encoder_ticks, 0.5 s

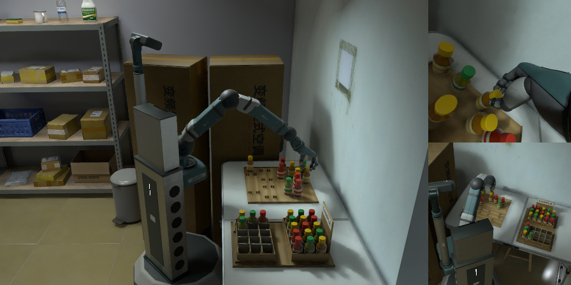R joints 40 38 90 15 0, 571 -414 98, 0 0 -100, 76 -65 1, 19, tips 15 27 125, 21 61 126, 4 61 126. Torso joints 468. Base. Camera -965 -1462 1063, 59 70 -41, 76 -65 -2
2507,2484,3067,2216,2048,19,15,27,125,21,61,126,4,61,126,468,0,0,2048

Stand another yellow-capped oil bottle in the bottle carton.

2509,2426,3044,2298,2047,5,16,36,123,21,53,124,4,60,125,468,0,0,2048
